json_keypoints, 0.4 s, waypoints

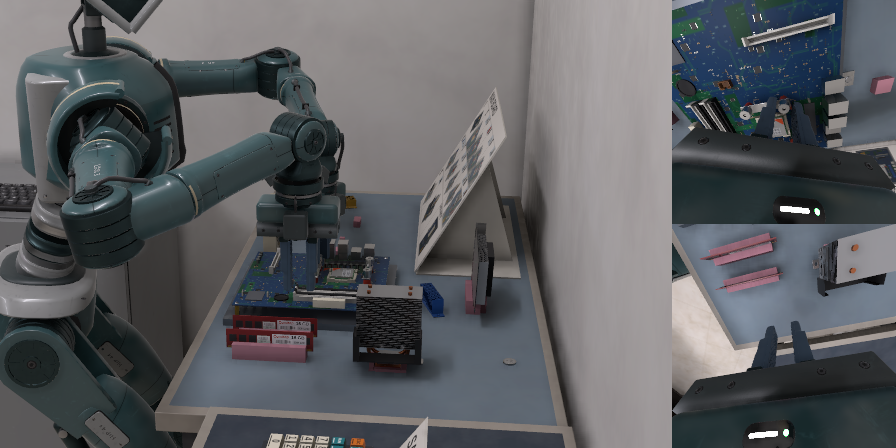R 303 -395 154, 0 0 -100, 96 -27 0, 21. L 388 -62 63, 0 0 -100, 67 74 0, 22. Base. Camera 101 -1721 708, 18 93 -33, 98 -19 0
{"right": {"points": [302.7, -395.0, 273.8, 283.3, -389.3, 153.7, 322.7, -400.4, 153.8]}, "left": {"points": [388.1, -62.1, 183.1, 402.3, -46.5, 63.1, 374.3, -77.6, 63.0]}, "base": [0.0, 0.0, 0.000]}

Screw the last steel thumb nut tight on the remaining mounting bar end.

{"right": {"points": [302.7, -395.1, 274.1, 283.4, -389.4, 154.0, 322.8, -400.5, 154.2]}, "left": {"points": [388.1, -62.4, 183.5, 384.5, -41.8, 63.6, 392.0, -82.9, 63.5]}, "base": [-0.1, -0.1, 0.000]}
